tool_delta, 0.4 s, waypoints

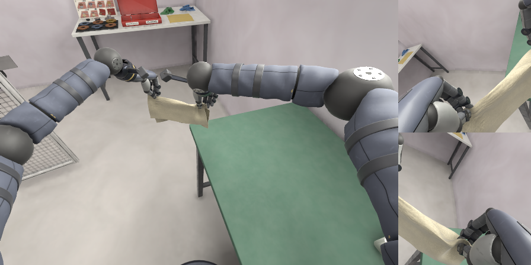R 5 425 516, -4 100 7, 21 -6 98, 0, tips 16 45 122, 21 58 126, 3 55 125, -13 49 121, -27 51 109. L -177 428 577, 9 100 2, -47 6 -88, 0, tips 15 -47 121, 23 -56 126, 4 -54 125, -13 -49 121, -27 -50 109. Base. Head 0 48. Camera 661, 0 74 67, 100 0 0

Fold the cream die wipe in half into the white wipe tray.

R498499499500500500500t504530483i498477489m501491495l500500500 L501500500500500500500t505472483i496523489m500510495r500500500l500500500 B508499389
